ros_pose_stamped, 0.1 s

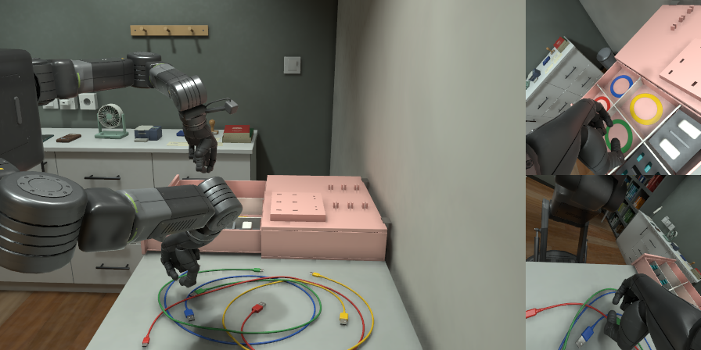R 398 -37 846, 0 0 -100, -71 70 0, 4, tips 18 33 107, 18 60 108, 6 43 74, -10 40 66, -22 39 60. L 399 295 965, -5 -25 -97, -18 -95 26, 11, tips 17 -29 106, 17 -66 108, 6 -43 74, -10 -40 66, -22 -39 59. Base. Camera 590 -814 1324, -4 95 -31, 100 4 0
right_pose: {position: {x: 0.3985, y: -0.0369, z: 0.8465}, orientation: {x: 0.386, y: -0.923, z: 0.000, w: 0.001}}
right_gripper: {position: 0.0036}
right_thumb: {thumb_x: 0.0175, thumb_y: 0.0333, thumb_z: 0.1067}
right_index: {index_x: 0.0183, index_y: 0.0604, index_z: 0.1078}
right_middle: {middle_x: 0.0065, middle_y: 0.0433, middle_z: 0.0741}
right_ring: {ring_x: -0.0097, ring_y: 0.0401, ring_z: 0.0662}
right_little: {little_x: -0.0216, little_y: 0.0394, little_z: 0.0597}
left_pose: {position: {x: 0.3992, y: 0.2951, z: 0.9650}, orientation: {x: 0.988, y: -0.091, z: -0.013, w: 0.128}}
left_gripper: {position: 0.0111}
left_thumb: {thumb_x: 0.0174, thumb_y: -0.0285, thumb_z: 0.1064}
left_index: {index_x: 0.0173, index_y: -0.0660, index_z: 0.1078}
left_middle: {middle_x: 0.0062, middle_y: -0.0433, middle_z: 0.0742}
left_ring: {ring_x: -0.0097, ring_y: -0.0403, ring_z: 0.0664}
left_little: {little_x: -0.0215, little_y: -0.0392, little_z: 0.0590}
base: {forward: 0.0000, left: 0.0000, turn_left: 0.000}

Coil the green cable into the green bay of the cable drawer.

right_pose: {position: {x: 0.3983, y: -0.0370, z: 0.8464}, orientation: {x: 0.385, y: -0.923, z: 0.000, w: -0.002}}
right_gripper: {position: 0.0037}
right_thumb: {thumb_x: 0.0176, thumb_y: 0.0332, thumb_z: 0.1067}
right_index: {index_x: 0.0183, index_y: 0.0605, index_z: 0.1078}
right_middle: {middle_x: 0.0057, middle_y: 0.0434, middle_z: 0.0743}
right_ring: {ring_x: -0.0097, ring_y: 0.0401, ring_z: 0.0663}
right_little: {little_x: -0.0215, little_y: 0.0395, little_z: 0.0598}
left_pose: {position: {x: 0.3994, y: 0.2950, z: 0.9649}, orientation: {x: 0.988, y: -0.091, z: -0.013, w: 0.128}}
left_thumb: {thumb_x: 0.0172, thumb_y: -0.0291, thumb_z: 0.1055}
left_index: {index_x: 0.0170, index_y: -0.0661, index_z: 0.1078}
left_middle: {middle_x: 0.0061, middle_y: -0.0432, middle_z: 0.0736}
left_ring: {ring_x: -0.0098, ring_y: -0.0406, ring_z: 0.0657}
left_little: {little_x: -0.0214, little_y: -0.0392, little_z: 0.0585}
